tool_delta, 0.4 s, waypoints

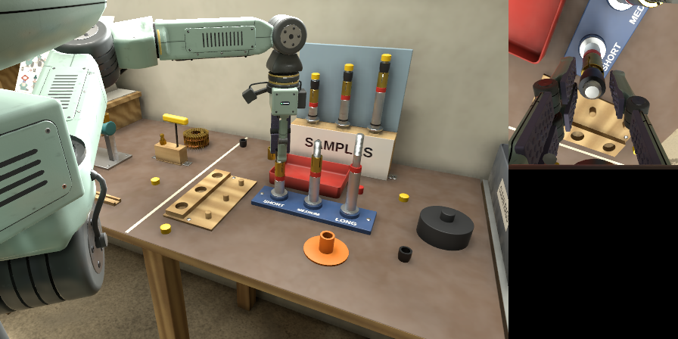R 58 338 738, 0 100 0, 3 0 -100, 32. Base. Camera 1236, 0 47 88, 100 1 0

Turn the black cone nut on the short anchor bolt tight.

R499500500500500567468 B500500500
